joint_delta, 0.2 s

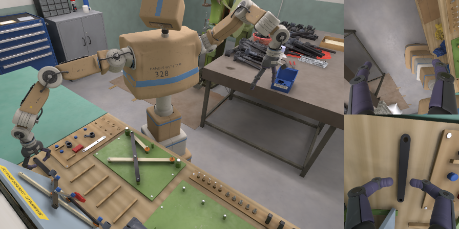R joints 47 92 -106 56 -37 30 -45, 85 -749 18, -2 -1 -100, -41 91 0, 31, tips 0 -24 130, 0 23 130. L joints 142 14 -146 71 -75 58 -141, 445 308 391, 0 0 -100, 0 -100 0, 126, tips 0 75 146, 0 -74 147. Torso joints 552. Base. Camera 1014 -544 900, -68 41 -61, 50 87 3

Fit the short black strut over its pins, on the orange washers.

R497504496505513504522499t500500500i500500500 L500499500499500500500500 B500500500
